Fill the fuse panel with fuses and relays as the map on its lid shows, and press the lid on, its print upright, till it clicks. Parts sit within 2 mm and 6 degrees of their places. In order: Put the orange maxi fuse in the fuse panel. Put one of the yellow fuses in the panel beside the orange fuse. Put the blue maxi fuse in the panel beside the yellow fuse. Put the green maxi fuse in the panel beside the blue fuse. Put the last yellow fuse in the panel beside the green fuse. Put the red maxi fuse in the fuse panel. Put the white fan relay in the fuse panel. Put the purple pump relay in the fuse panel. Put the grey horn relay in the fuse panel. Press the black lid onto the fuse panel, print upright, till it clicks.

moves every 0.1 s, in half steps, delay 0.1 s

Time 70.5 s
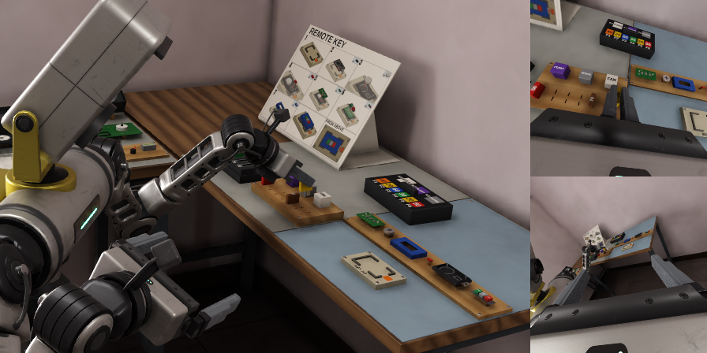C522 R486626481551515585577537447110e434685438 L533673682572558539548500412007e442693664

L452500587
L452500591
L450500591
L450500591
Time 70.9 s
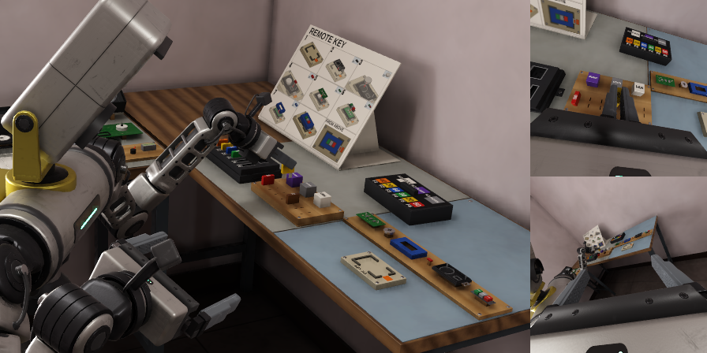C522 R486626481551515585577537448110e434685438 L523673700572558539548499412007e436694664

L450500593
L450500593
L448502591
L450502589e500482514
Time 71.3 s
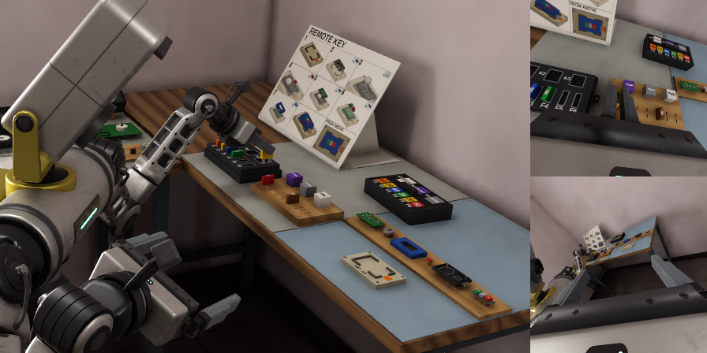C522 R486626481551515585577537448110e434685438 L511673721572558539548499412007e433691666

L456502581e504480516
L462506569e500482514
L475516547e498492506
L485526524
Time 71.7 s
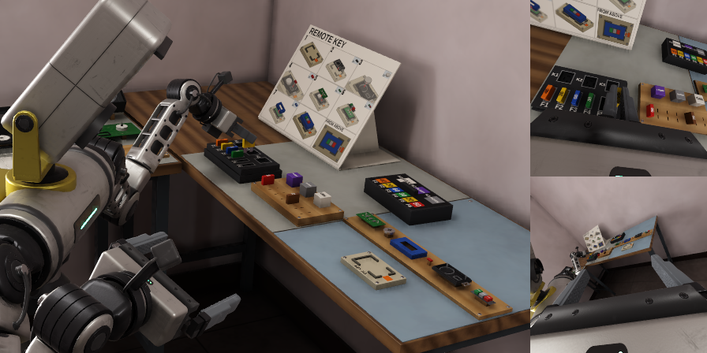C522 R486626481551515585577537448110e434685438 L502674737572558539548499412007e433688668

L494524510
L498516502
L500508500500500502500
hold
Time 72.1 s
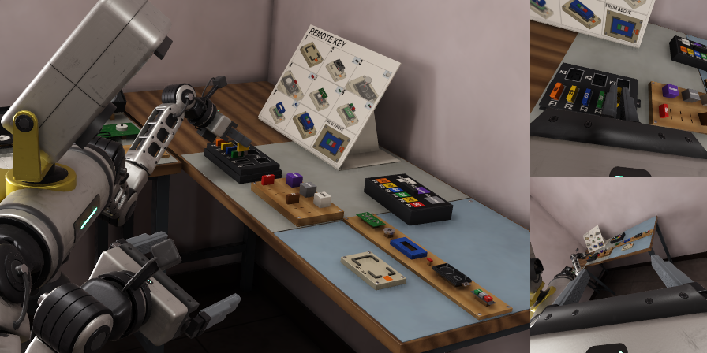C522 R486626481551515585577537447110e434685438 L500678739572558539548500412007e432689667

hold
hold
L502510500
L502520500
L500526500
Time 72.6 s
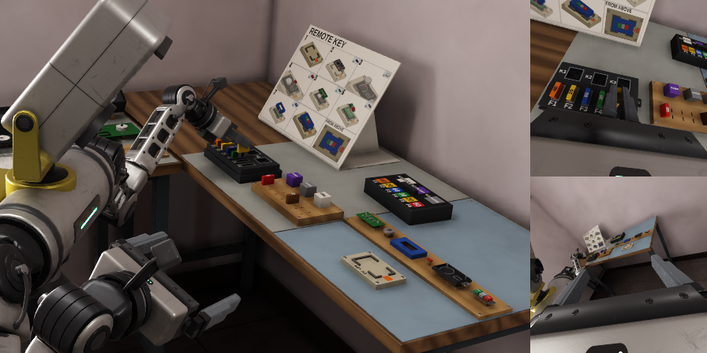C522 R486626481551515585577537447110e434685438 L501680739571558539548500412007e432690667

L498524498
L498524498
L500524498
L500532500496500502500
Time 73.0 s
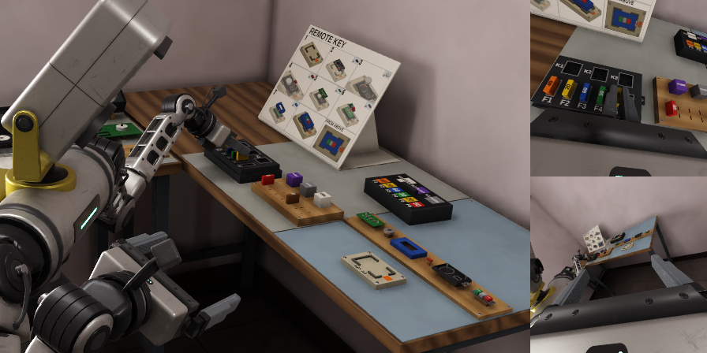C522 R486626481551515585577537448110e434685438 L500684739572557540548501412007e431692665

L500538500496500504500
L500550500494500508500
L500562500
L500552500
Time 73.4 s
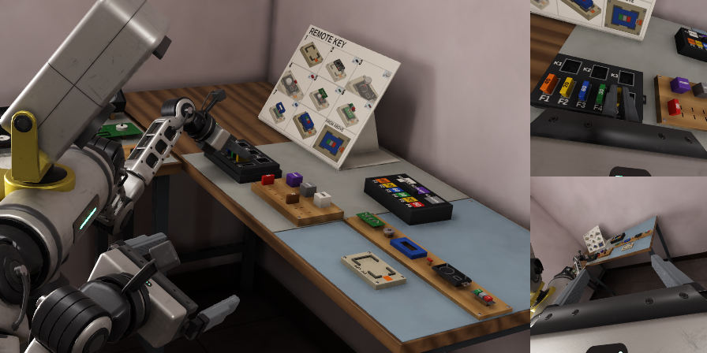C522 R486626480551515585577537448110e434685438 L500686739572557540548501412007e431693664

L500550500
L500536500494500506500
L500520500494500504500
L500508500
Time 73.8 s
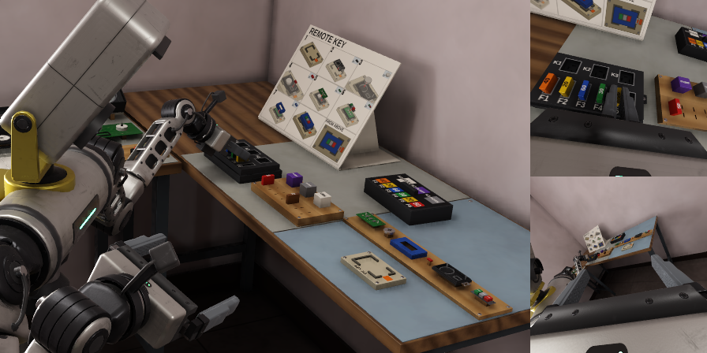C522 R486626481551515585577537448110e434685438 L500686739572557540548501412007e431693664

L500500500496500502500
L500498498
hold
L500496498
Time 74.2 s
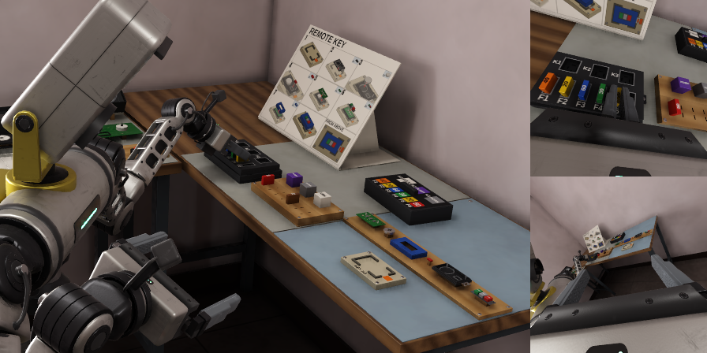C522 R486625481551515585577537447110e434685438 L500686739572558539548500412007e431693665

hold
L500496498500500500511
hold
hold
hold
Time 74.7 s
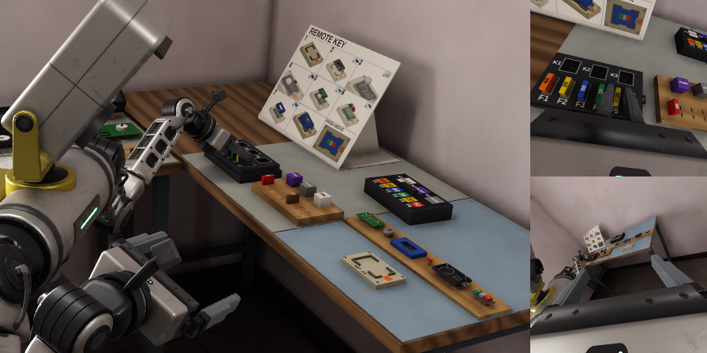C522 R486625481551515585577537447110e434685438 L500685739572558539548500412018e431693665

hold
L500488500e508496504
L502474498e510490508
L504462486e506490510
L509462472e504494506
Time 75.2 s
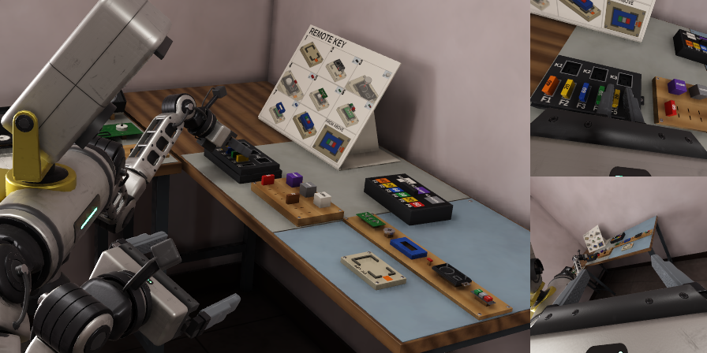C522 R486626481551515585577537447110e434685438 L501681738572558539548500412018e432691666

L519474448
L528490427
L532502419
L530508421
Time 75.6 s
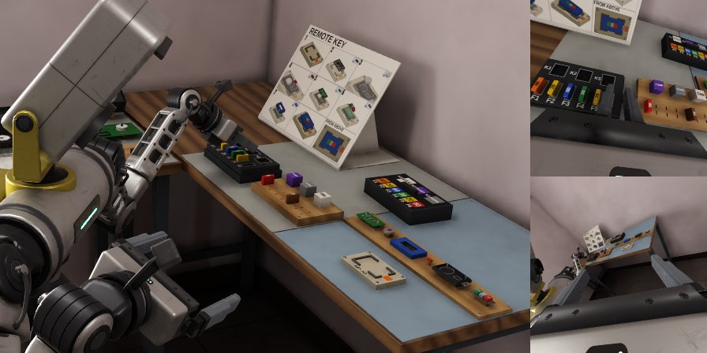C522 R486626481551515585577537447110e434685438 L505677726571558540548500412018e431695663

L526512435
L519514450
L511514470
L504510486
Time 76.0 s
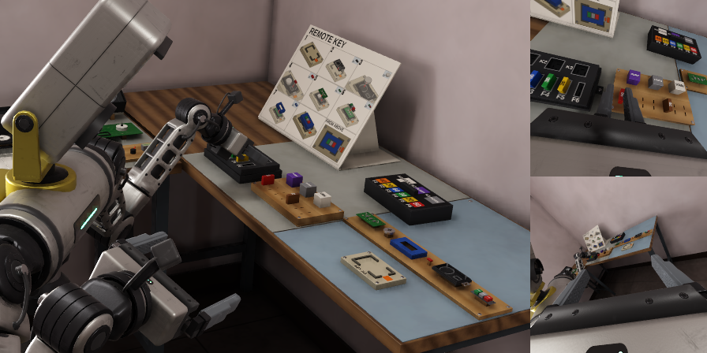C522 R486626481551515585577537447110e434685438 L511679713572558539548500412018e431699659

L502506496
hold
hold
L500500500
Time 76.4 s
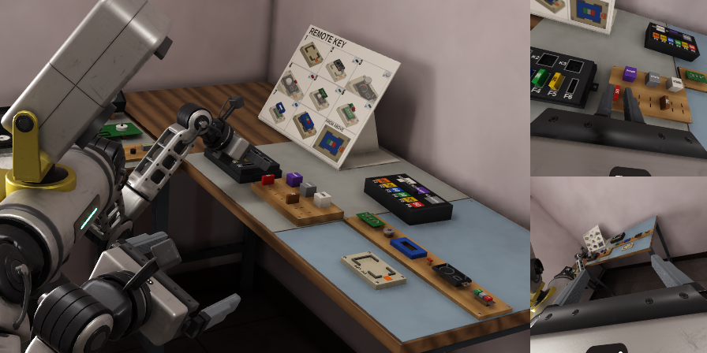C522 R486626481551515585577537447110e434685438 L511680712572558539548500412018e431699658

L502502500
L508510504
L516522508
L520528509
L516528508
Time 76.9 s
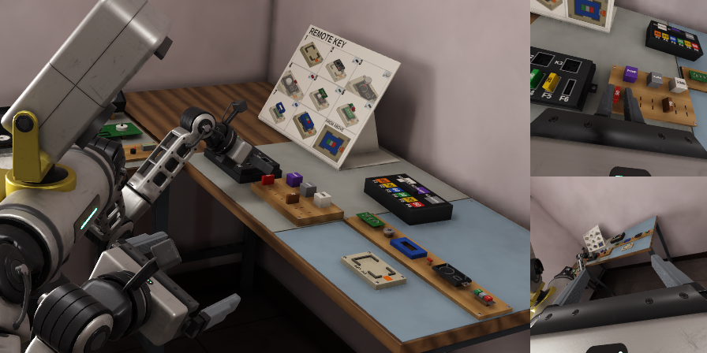C522 R486626481551515585577537447110e434685438 L514684713572558539548500412018e431700658

L510522506
L506514504
hold
L500502500
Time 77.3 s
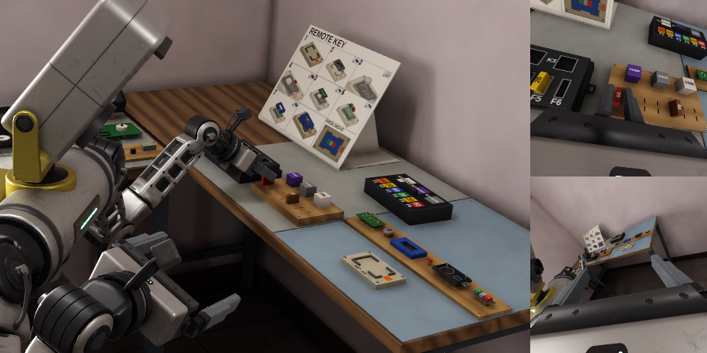C522 R486626481551515585577537447110e434685438 L515688714572558539548500412018e431700657

L500500500500500500482
hold
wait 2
L500498500
L500490500
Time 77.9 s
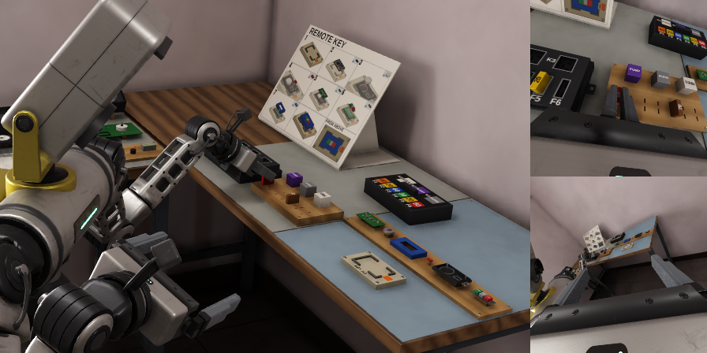C522 R486626481551515585577537447110e434685438 L515688714572558539548500412007e431700657

L500478500e510496504
L500466498
L500456500
L494446510
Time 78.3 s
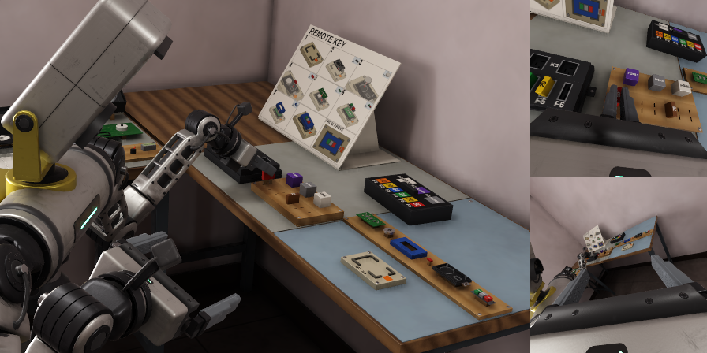C522 R486626481551515585577537447110e434685438 L515682714572558539548500412007e434698660

L487446522
L473464543
L462484565
L458500569
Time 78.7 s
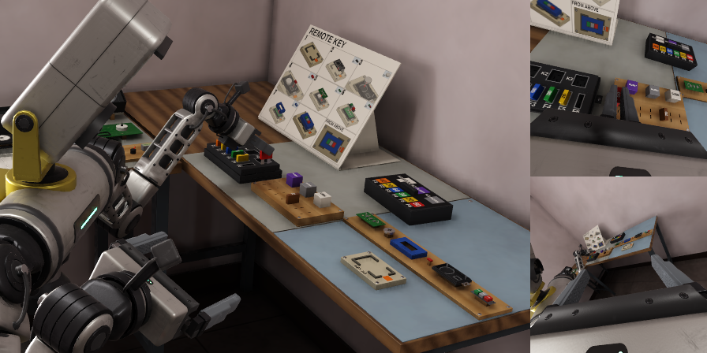C522 R486626481551515585577537448110e434685438 L511673721572558539548500412007e434692665

L462508561
L475518541
L487526522
L496524510
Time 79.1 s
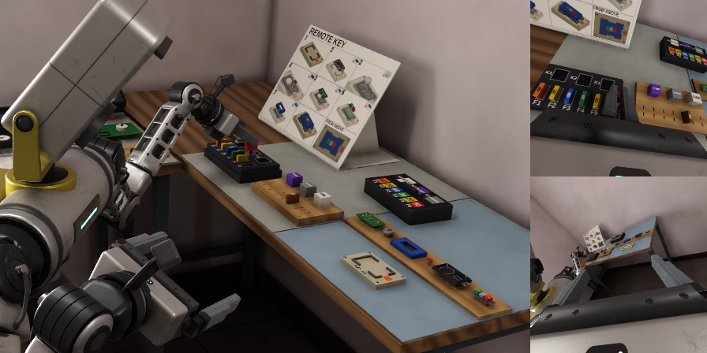C522 R486626481551515585577537448110e434685438 L504675732572558539548500412007e433691666

L498514504
L500506500
hold
hold
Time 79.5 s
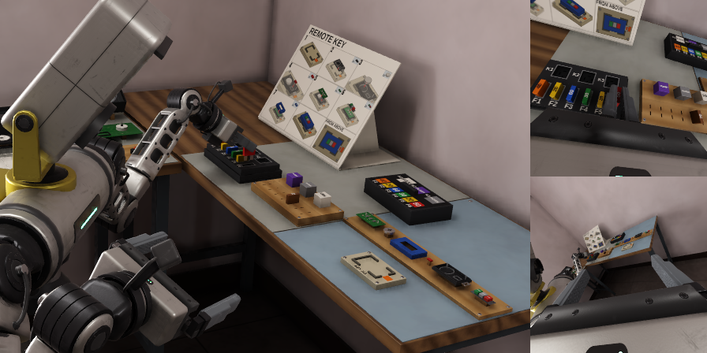C522 R486626481551515585577537448110e434685438 L504678733572558539548500412007e433692665

hold
L500510498
L498522498
L498526500
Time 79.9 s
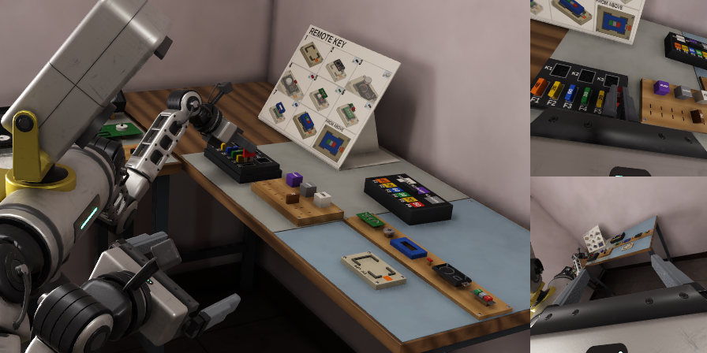C522 R486626481551515585577537447110e434685438 L504680733572558539548500412007e432693664

L500524500
L500524500
L498524500
L500528500498502502500
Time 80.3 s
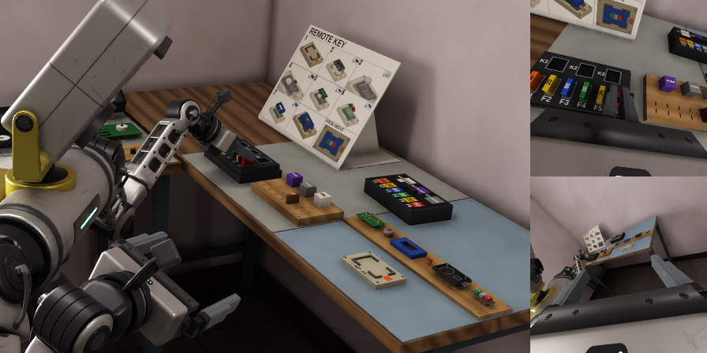C522 R486626481551515585577537447110e434685438 L504685733572557540548501412007e431695662

L500536500496500504500e504510490
L500544500496500506500
L500550500494500508500
L500552500
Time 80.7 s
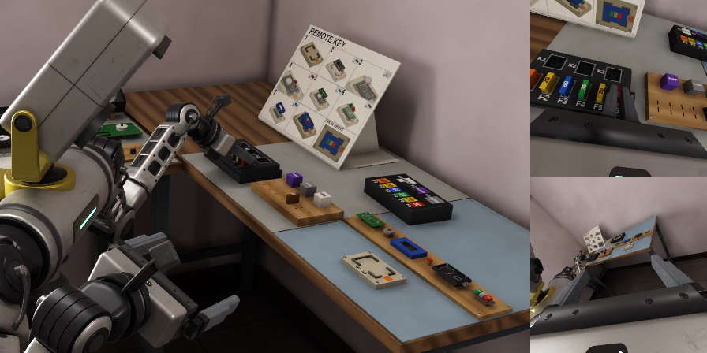C522 R486626480551515585577537448110e434685438 L504686733572557540548501412007e432696661

L500550500
L500534500494500506500
L500518500494500504500
L500506500496500502500
L500498500
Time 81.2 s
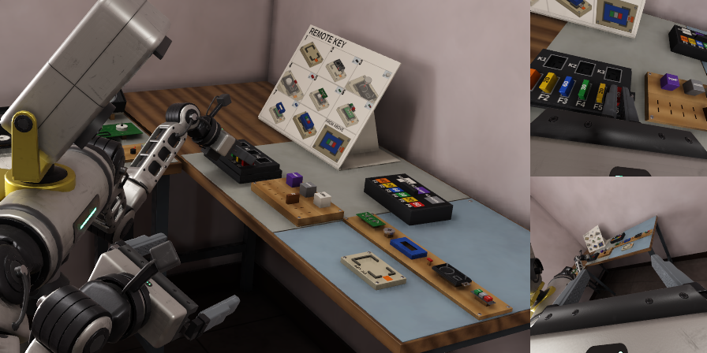C522 R486626481551515585577537448110e434685438 L504686733572557540548501412007e432696662

L500496500
hold
hold
L500496498500500498511
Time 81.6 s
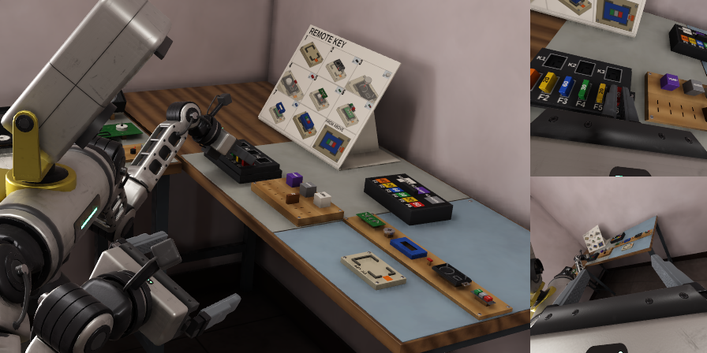C522 R486625481551515585577537447110e434685438 L504686733572558539548500412007e432695662

hold
L500496500500500500500
L500502500
L500496500
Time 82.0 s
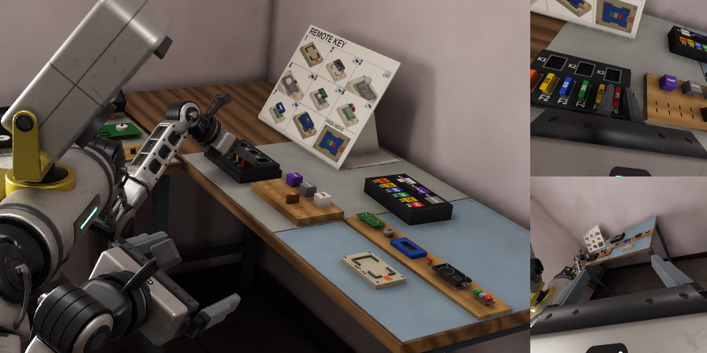C522 R486625481551515585577537447110e434685438 L504685733572557539548500412018e432695662

L500482500
L502468496
L510462486
L525468469500500498522
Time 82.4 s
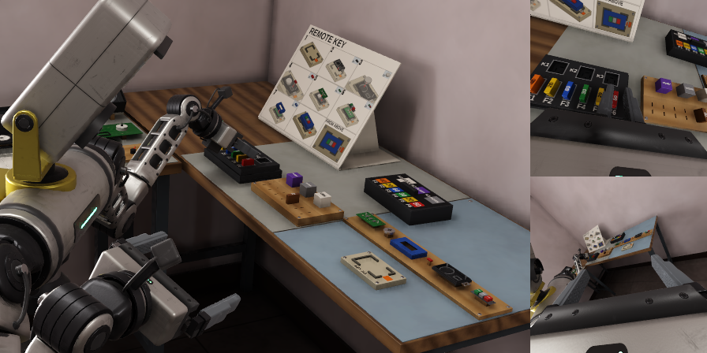C522 R486626481551515585577537447110e434685438 L505679731572558539548500412018e432693664

L539480451
L550494437
L556498429502500500500e518516486
L558500426502500498500
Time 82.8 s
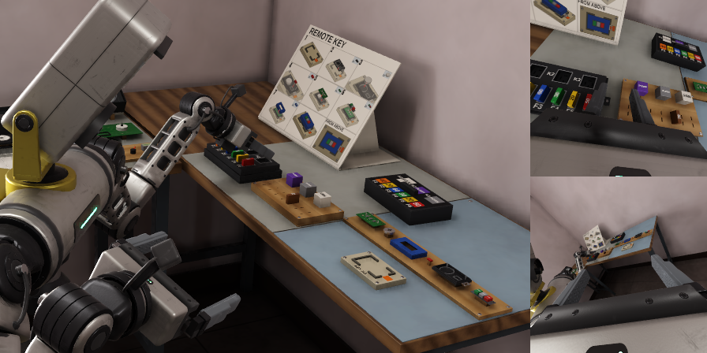C522 R486626481551515585577537447110e434685438 L517677716572556540548500412040e435695663

L560500426
L560500426
L560500426
L556502427500500498500
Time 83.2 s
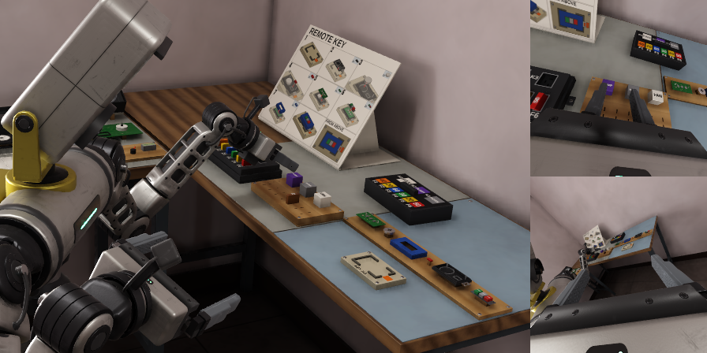C522 R486626481551515585577537447110e434685438 L528677702573556540548500412040e440696661

L552506431
L546510441500502498500
L537510455
L525508469
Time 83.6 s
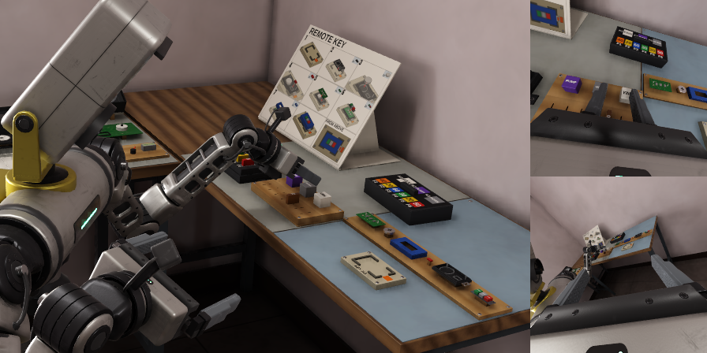C522 R486626481551515585577537447110e434685438 L538679689573555540548500412040e445697660

L514506482
L506504490
hold
hold
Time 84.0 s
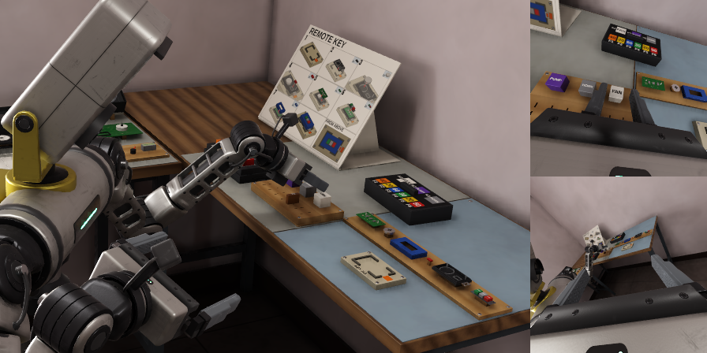C522 R486626481551515585577537447110e434685438 L540679687574555540548500412040e446697659

hold
L510512506
L518524510
L520530511
L516528508
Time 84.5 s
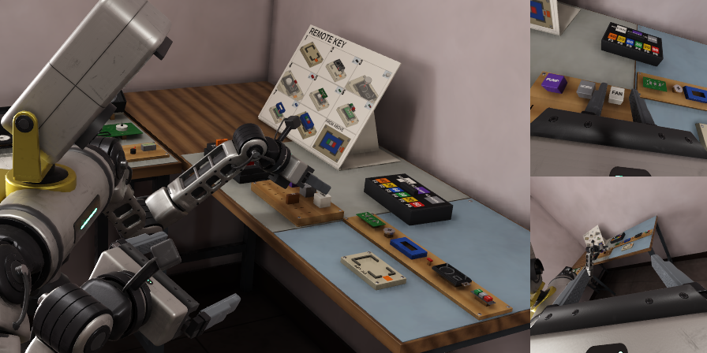C522 R486626481551515585577537447110e434685438 L543683688573555540548500412040e447697658

L510522506
L506514502
L502508500
hold
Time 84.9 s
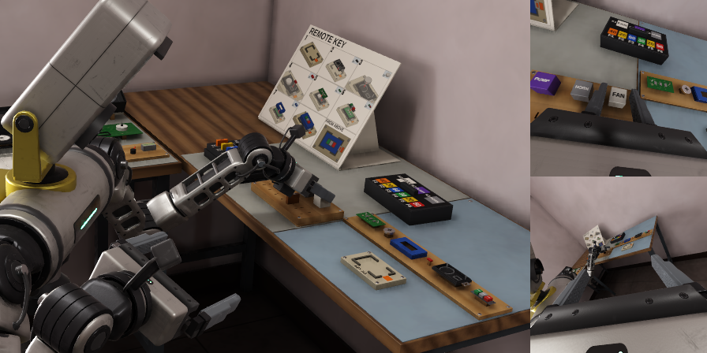C522 R486626481551515585577537447110e434685438 L545687689573555540548500412040e446698658

hold
L500500500502500500460
hold
hold
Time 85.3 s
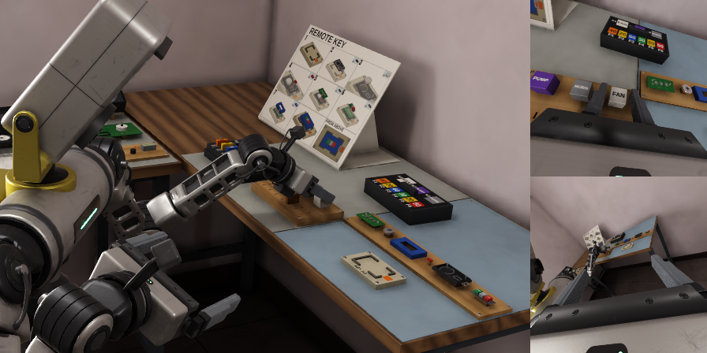C522 R486626481551515585577537447110e434685438 L545687689573555540548500412027e446698658

hold
L500498500
L500488500
L500476500e512496500
L500464500e518490504
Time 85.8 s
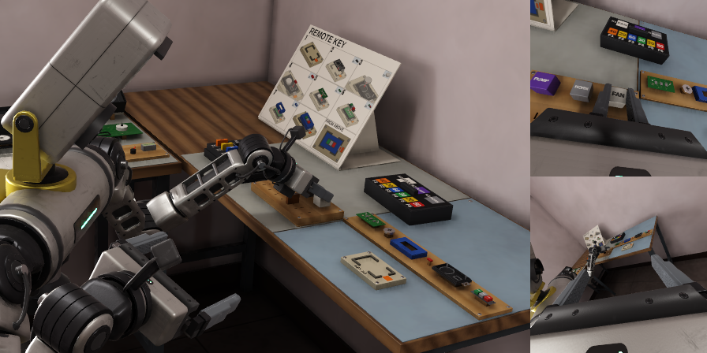C522 R486626481551515585577537447110e434685438 L545685689573555540548501412027e447698658

L500456502e518482514
L494448514
L483448528
L471466549
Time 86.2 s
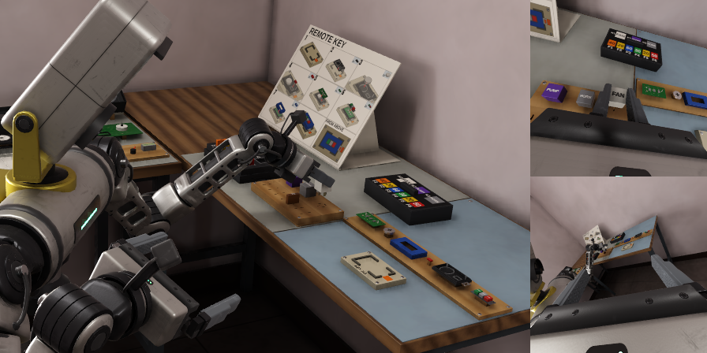C522 R486626481551515585577537447110e434685438 L544675691573555540548501412027e450693662

L460488569
L454498581
L450500585
L450500587
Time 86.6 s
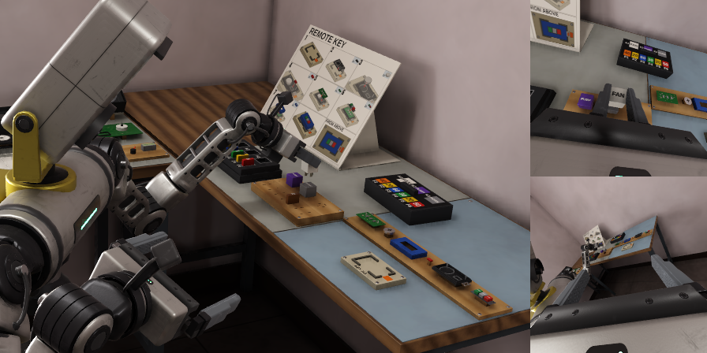C522 R486626481551515585577537448110e434685438 L535672706574555540547500412027e445692664

L450500587
L450500587
L450500585
L450502585
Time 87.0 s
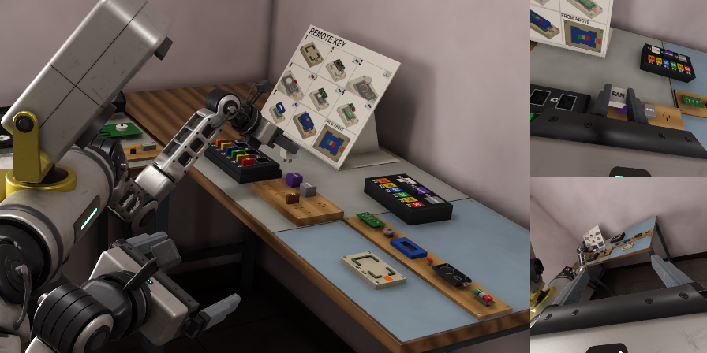C522 R486626481551515585577537448110e434685438 L524672725574555540547500412027e442689667

L452500587
L452500587e504470518
L450500585
L450500585
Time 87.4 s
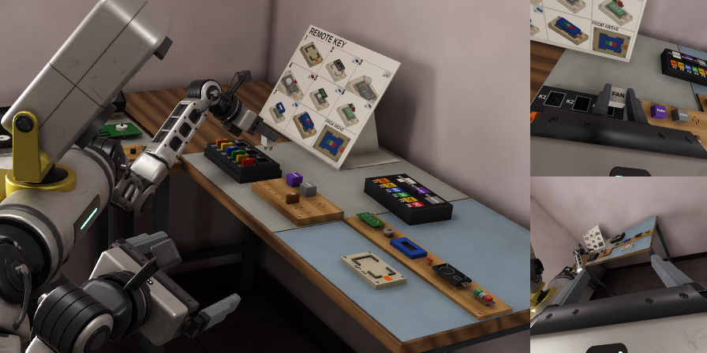C522 R486626481551515585577537448110e434685438 L511673747574555540547500412027e441682672

L450500583
L456502577
L462508565500498500500
L475518543
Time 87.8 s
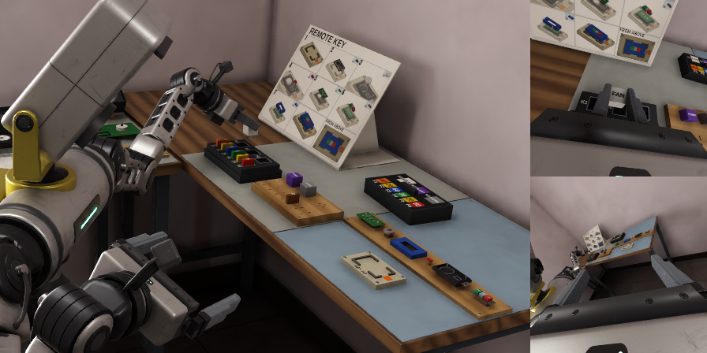C522 R486626481551515585577537448110e434685438 L502673762574554540547500412027e441671677

L487526524
L496524510
L498514502500500500500
hold
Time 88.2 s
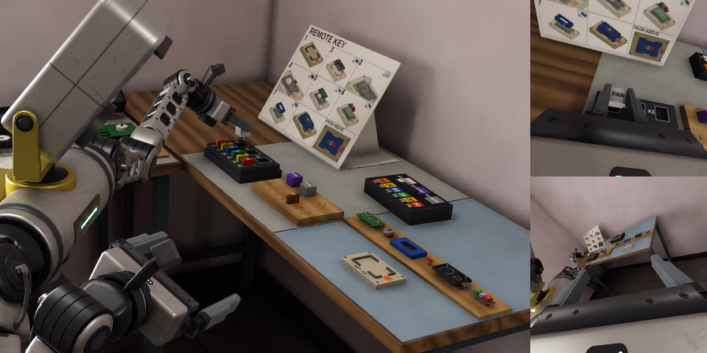C522 R486626481551515585577537448110e434685438 L499678766574554540548500412027e441670678

L500502500
hold
hold
hold
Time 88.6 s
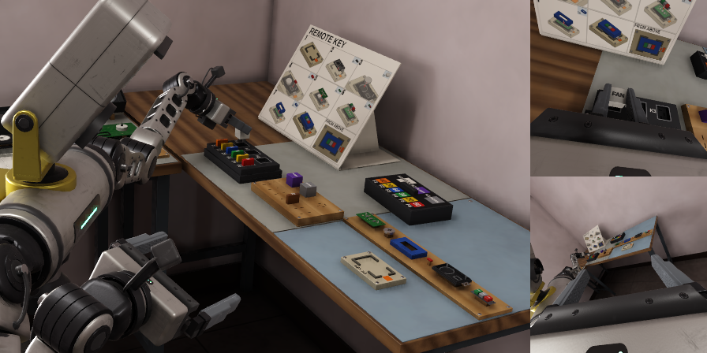C522 R486626481551515585577537447110e434685438 L499678766574554540548500412027e441670678

hold
L500510500
L500520500
L500526500
L500524500
L500524498
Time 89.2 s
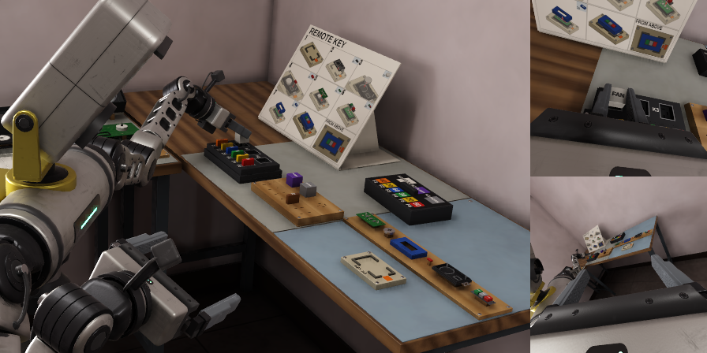C522 R486626481551515585577537447110e434685438 L499682766574554540548500412027e441672677

L500524498500500502500
L500532498
L500544498494500504500
L500556500492500506500
